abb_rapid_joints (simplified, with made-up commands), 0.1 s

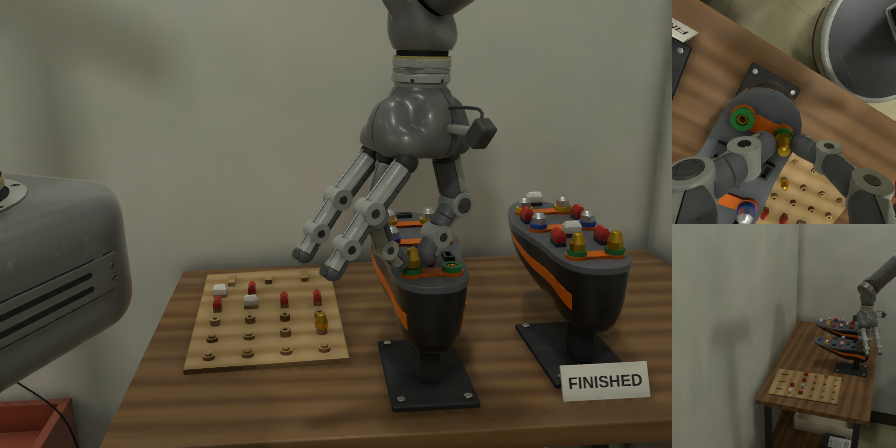R joints 48 33 32 115 -38 48 -157, 498 -163 181, -5 3 -100, -81 59 6, 13, tips 0 -20 176, 30 117 164, 0 17 178, -30 117 164. Torso joints 791. Base. Camera -159 -379 427, 86 40 -30, 41 -91 -3
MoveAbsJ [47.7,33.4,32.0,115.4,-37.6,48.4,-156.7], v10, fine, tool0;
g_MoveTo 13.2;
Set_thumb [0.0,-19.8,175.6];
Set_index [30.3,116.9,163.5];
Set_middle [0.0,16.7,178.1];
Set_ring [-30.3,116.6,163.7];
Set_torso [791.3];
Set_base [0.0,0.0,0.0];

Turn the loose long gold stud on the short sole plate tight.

MoveAbsJ [45.9,32.5,29.1,115.7,-33.5,46.9,-143.2], v150, fine, tool0;
g_MoveTo 0.0;
Set_thumb [0.0,-16.8,174.6];
Set_index [30.3,114.0,165.8];
Set_middle [0.0,11.2,176.4];
Set_ring [-30.3,111.6,166.7];
Set_base [-0.1,0.0,0.0];
